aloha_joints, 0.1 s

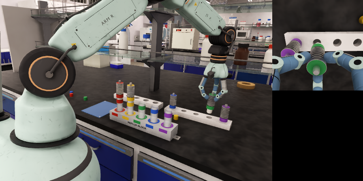R joints 30 39 73 6 60 -91, 515 -297 941, 1 0 -100, 51 86 1, 25, tips 0 -22 145, 17 10 144, -17 10 145. Torso joints 260. Base. Camera -284 -437 1205, 79 53 -31, 56 -83 2
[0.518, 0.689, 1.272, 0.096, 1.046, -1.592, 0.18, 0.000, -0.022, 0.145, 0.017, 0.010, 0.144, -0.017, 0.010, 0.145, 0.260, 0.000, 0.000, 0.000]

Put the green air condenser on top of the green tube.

[0.510, 0.576, 1.362, 0.094, 1.070, -1.581, 0.07, 0.000, -0.003, 0.136, -0.005, -0.003, 0.131, 0.005, -0.003, 0.131, 0.260, 0.000, 0.000, 0.000]
